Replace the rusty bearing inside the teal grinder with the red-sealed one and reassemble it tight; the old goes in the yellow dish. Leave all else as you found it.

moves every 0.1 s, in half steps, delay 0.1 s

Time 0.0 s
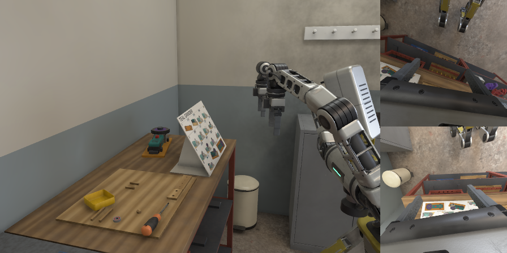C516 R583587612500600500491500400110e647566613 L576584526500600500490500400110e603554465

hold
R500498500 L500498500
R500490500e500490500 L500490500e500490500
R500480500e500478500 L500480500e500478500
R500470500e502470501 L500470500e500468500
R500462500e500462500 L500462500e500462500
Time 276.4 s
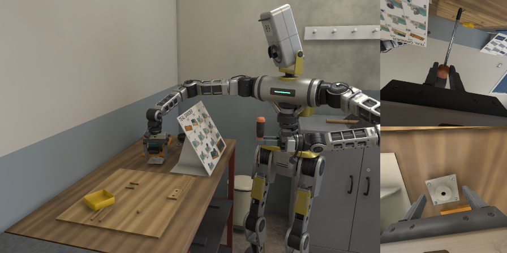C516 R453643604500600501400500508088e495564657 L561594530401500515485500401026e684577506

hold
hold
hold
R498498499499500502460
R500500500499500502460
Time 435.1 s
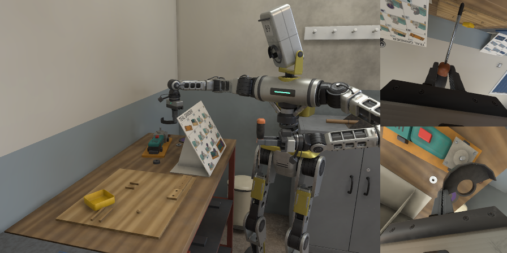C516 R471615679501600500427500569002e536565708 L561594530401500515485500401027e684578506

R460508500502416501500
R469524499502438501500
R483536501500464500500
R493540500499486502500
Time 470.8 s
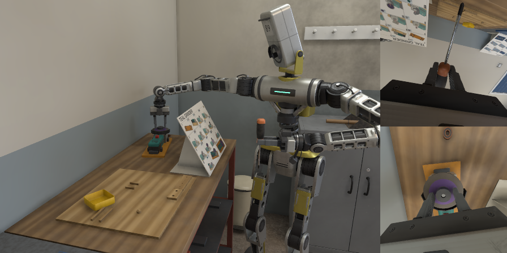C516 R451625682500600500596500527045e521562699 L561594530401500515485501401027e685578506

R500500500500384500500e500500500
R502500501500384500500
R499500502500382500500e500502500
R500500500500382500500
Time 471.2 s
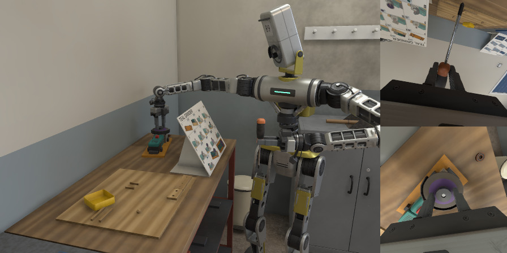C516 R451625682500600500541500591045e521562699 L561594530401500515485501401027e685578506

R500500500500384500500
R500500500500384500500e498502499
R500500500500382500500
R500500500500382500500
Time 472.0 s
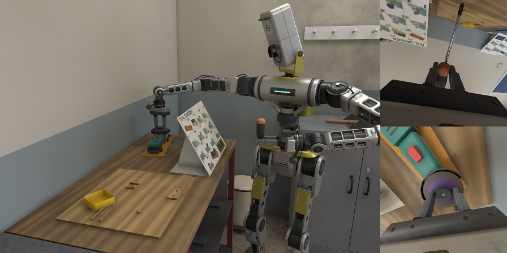C516 R451625682500600501403500525045e521561699 L561594530401500515485500401027e684578506

R500500500500382500500e500504500
R500500500500384500500
R500500500500384500500
R502500501501382498500e498498499
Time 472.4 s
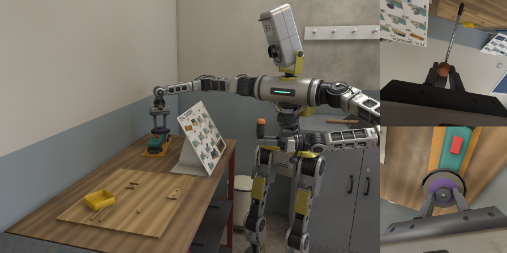C516 R451625682499600500419500442045e521561699 L561594530401500515485501401027e684578506

R500500500501382498500
R498500499500392500500
R500500500500432500500e500504500
R502500501500474500500
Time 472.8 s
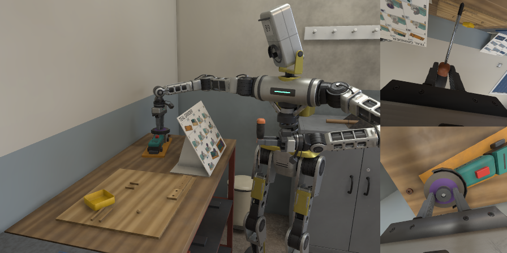C516 R451625682500600500478500402045e521561699 L561594530401500515485501401027e684578506

R500500500
hold
R500500500500502500460
R500500500500500500460
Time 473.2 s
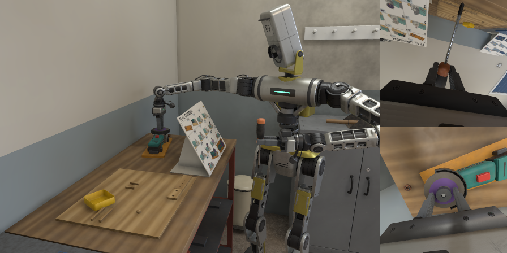C516 R451625682499600500480500402037e521562699 L561594530401500515485500401027e685578506

R500500500500500500463
hold
R500500500500508500500
R500500500500548500500
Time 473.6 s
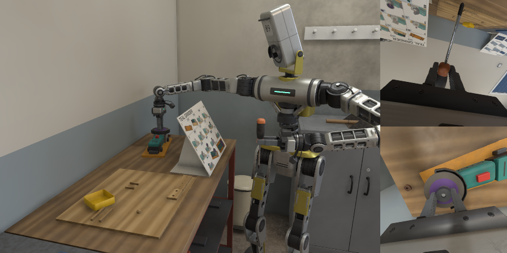C516 R451625682499600500478500402035e521562699 L561594530401500515485500401027e685578506

R500500500500594500500
R500500500498614499500e497500498
R500500500498616499500
R500500500500618500500e498502499
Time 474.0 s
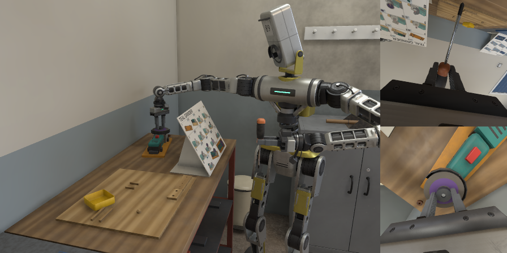C516 R451625682500600500417500445035e521561699 L561594530401500515485500401027e685578506

R500500500500618500500
R500500500500618500500e498504499
R500500500500616500500
R500500500500616500500
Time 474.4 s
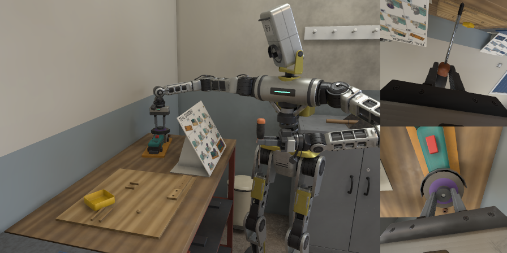C516 R451625682500600500402500518035e521562699 L561594530401500515485500401027e684578506

R500500500500618500500e500502500
R498500499500618500500
R498500499500618500500
R500500500500616500500e498504499
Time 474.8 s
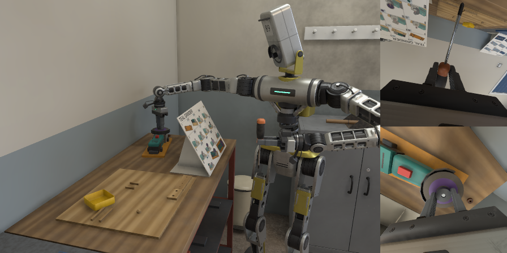C516 R451625682500600500461500592035e520561699 L561594530401500515485501401027e685578506

R500500500502616501500
R500500500502618501500
R500500500500618500500
R500500500500618500500e498502499
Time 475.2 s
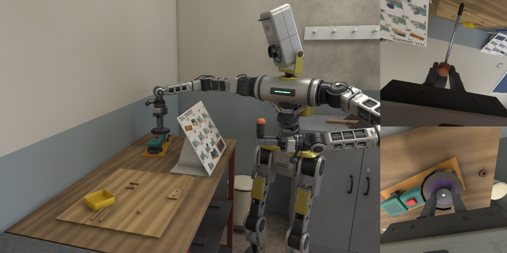C516 R451625682500600500535500594035e521562699 L561594530401500515485500401027e685578506

R499500502500618500500
R499500502500616500500
R500500500500616500500e500500500
R500500500500618500500
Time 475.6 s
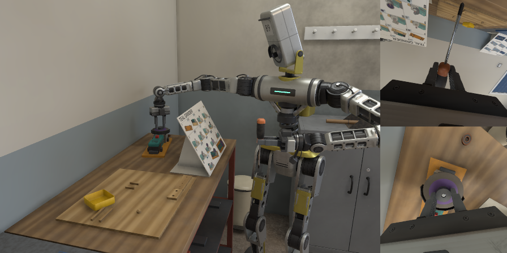C516 R451625682500600500597500523035e521562699 L561594530401500515485501401027e685578506

R500500500500618500500e498504499
R500500500500618500500
R500500500500610500500
R500500500500568500500
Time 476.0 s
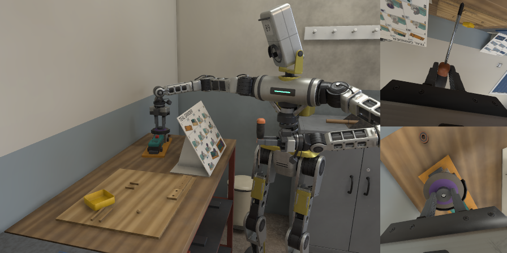C516 R451625682500600500586500450035e521562699 L561594530401500515485500401027e684578506

R500500500500524500500
hold
hold
R500500500500500500510
hold
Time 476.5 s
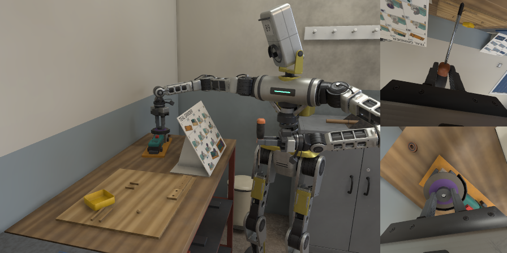C516 R451625682500600500575500433035e521561699 L561594530401500515485501401027e684578506

hold
hold
R500500500500492500500
R500500500500452500500e500506500
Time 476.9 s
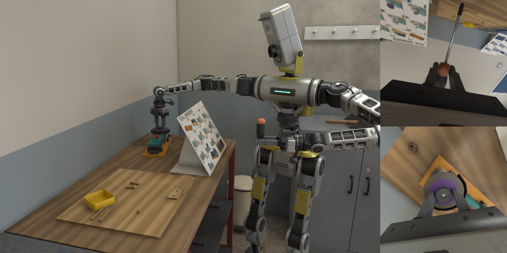C516 R451625682500600500576500435045e521561699 L561594530401500515485500401027e684578506

R500500500500408500500
R499500502500388500500
R500500500500384500500e497504498
R500500500500382500500
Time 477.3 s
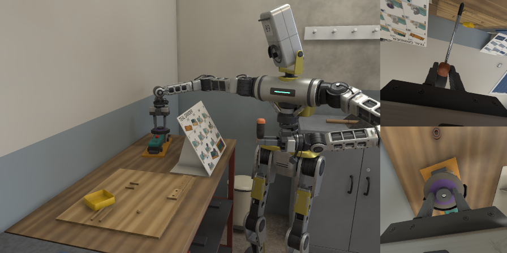C516 R451625682500600500600500505045e520562699 L561594530401500515485500401027e685578506

R500500500500382500500
R500500500500384500500
R500500500500384500500e498502499
R500500500500382500500
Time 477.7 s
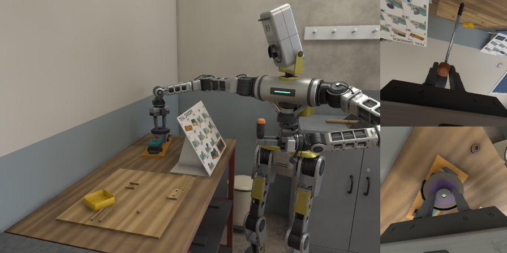C516 R451625682500600500560500580045e520562698 L561594530401500515485500401027e685578506

R500500500500382500500
R500500500500384500500e500500500
R500500500500384500500
R500500500500384500500
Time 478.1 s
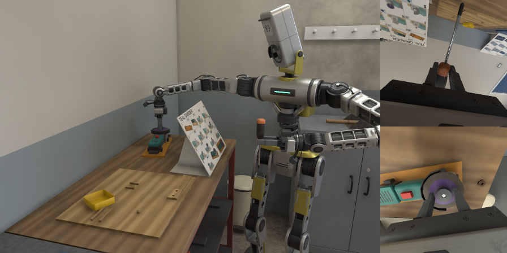C516 R451625682500600500477500597045e520562698 L561594530401500515485501401027e685579506

R500500500500382500500e504504501
R500500500500382500500
R500500500498384499500
R500500500500384500500
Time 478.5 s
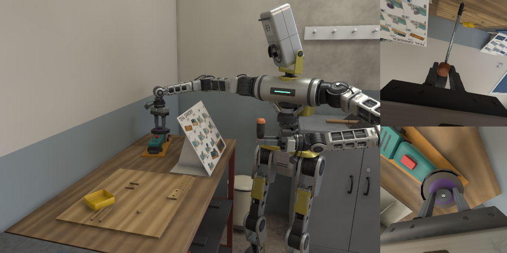C516 R451625682500600500411500545045e520561698 L561594530401500515485500401027e684578506

R500498500500382500500e500504500
R502500501500382500500
R500500500498384499500
R500500500500384500500e498502499
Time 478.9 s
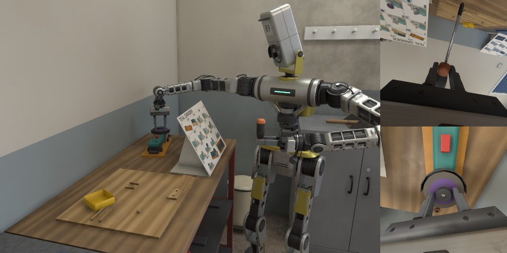C516 R451625682500600500408500461045e521561699 L561594530401500515485501401027e684578506

R500500500500382500500
R500500500500382500500
R500500500500392500500
R500500500500432500500e498504499
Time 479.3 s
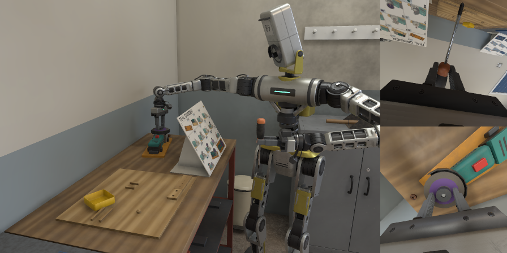C516 R451625682500600500469500405045e521561699 L561594530401500515485500401027e685578506

hold
R500500500500496500500
hold
hold
R500500500500500500460
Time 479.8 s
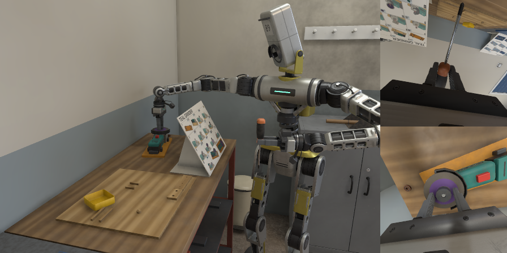C516 R451625682500600500480500402045e521562699 L561594530401500515485500401027e684578506

R500500500500500500460
R500500500500500500465
hold
R500500500500508500500
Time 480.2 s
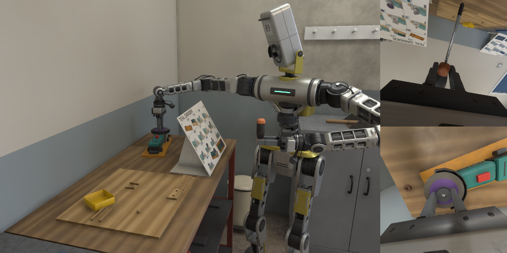C516 R451625682500600500480500402035e521562699 L561594530401500515485501401027e684578506

R500500500500550500500
R500500500500592500500
R500500500500612500500e498502499
R500500500500616500500
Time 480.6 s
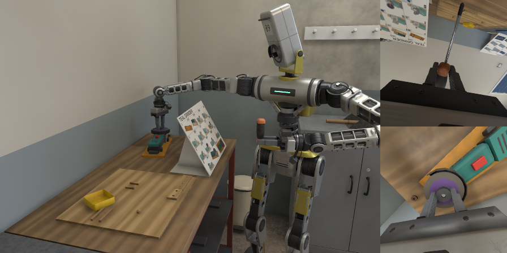C516 R451625682500600500430500428035e521562699 L561594530401500515485500401027e684578506

R500500500500618500500
R500500500500618500500e498502499
R500500500500618500500
R500500500500618500500
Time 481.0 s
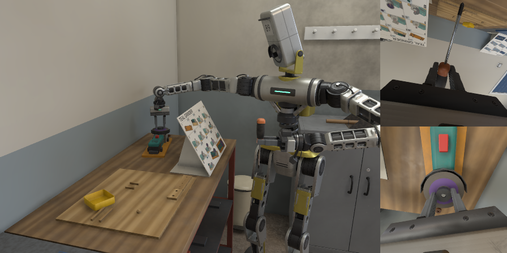C516 R451625682500600500400500507035e521562699 L561594530401500515485500401027e684578506

R500500500500616500500e498504499
R500500500500616500500
R500500500500618500500
R500500500500618500500
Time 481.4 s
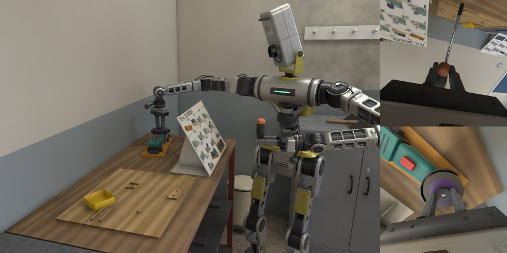C516 R451625682500600500433500574035e521562699 L561594530401500515485501401027e684578506

R499500502500618500500e498504499
R499500502500618500500
R499500502500618500500
R500500500500616500500e500500500
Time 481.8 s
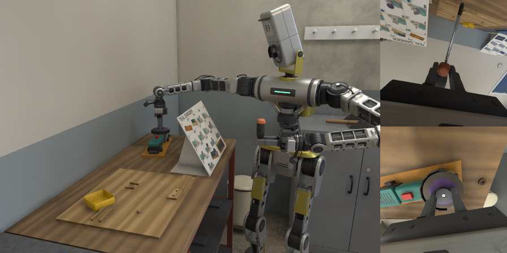C516 R451625682500600500525500597035e521562699 L561594530401500515485501401027e685578506

R500500500500616500500
R499500502500618500500
R499500502500618500500e497504498
R499500502500618500500
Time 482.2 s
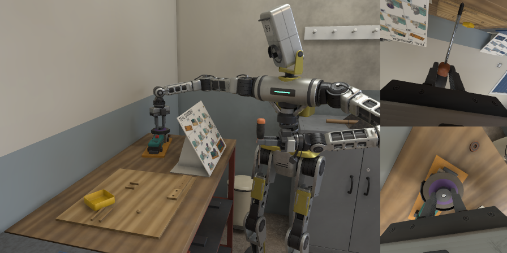C516 R451625682500600500590500544035e521562699 L561594530401500515485500401027e685578506

R499500502500618500500
R499500502501616498500e501500498
R499500502501616498500
R499500502500610500500
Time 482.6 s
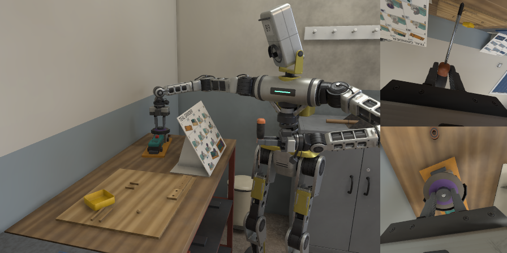C516 R451626682500600500595500469035e521562699 L561594530401500515485500401027e685578506

R500500500500570500500
hold
R499500502500504500500
hold
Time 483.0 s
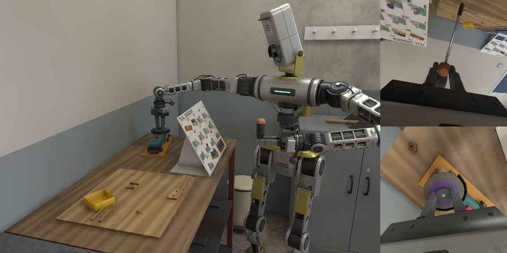C516 R451626682500600500574500433035e521561699 L561594530401500515485501401027e684578506

R499500502500500500510
hold
R500500500
hold
R501500498501492498500
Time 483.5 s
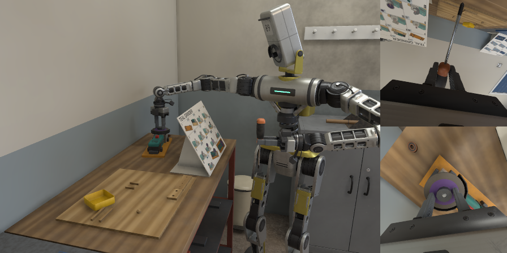C516 R451626682500600500574500433045e521561699 L561594530401500515485501401027e684578506

R500500500501452498500e503506499
R500500500500408500500
R500500500500388500500
R500500500500384500500
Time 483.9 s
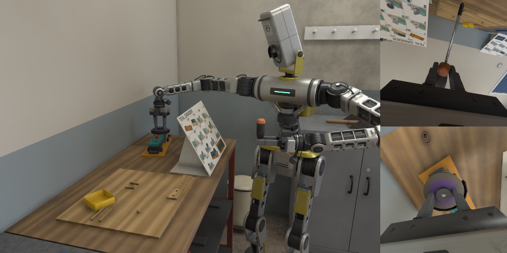C516 R451626682500600500599500483045e520562698 L561594530401500515485501401027e685578506

R500500500500382500500e500502500
R500500500500382500500
R500500500500382500500
R500500500500384500500e498502499
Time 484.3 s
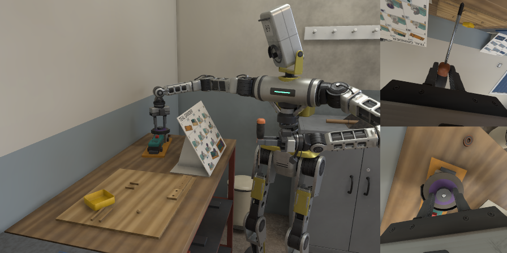C516 R451626682500600500576500565045e520561699 L561594530401500515485501401027e685578506

R500500500500384500500
R499500502498384499500
R502500501500382500500e502504501
R500500500500382500500
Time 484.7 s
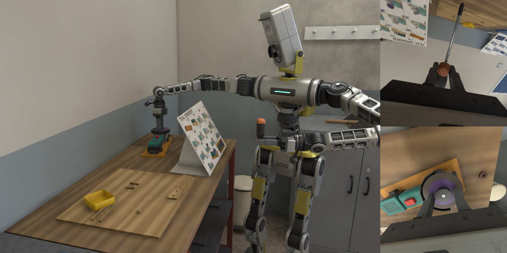C516 R451625682500600500499500600045e520562699 L561594530401500515485500401027e685578506

R500500500500384500500
R500500500500384500500e500502500
R500500500500382500500
R500500500500382500500
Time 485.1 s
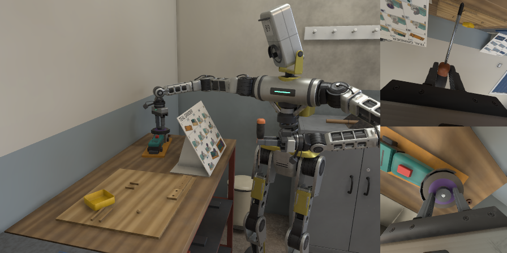C516 R451626682500600500430500572045e521562699 L561594530401500515485501401027e685578506

R500500500500384500500
R500500500498384499500e497502498
R500500500498382499500
R500500500500382500500
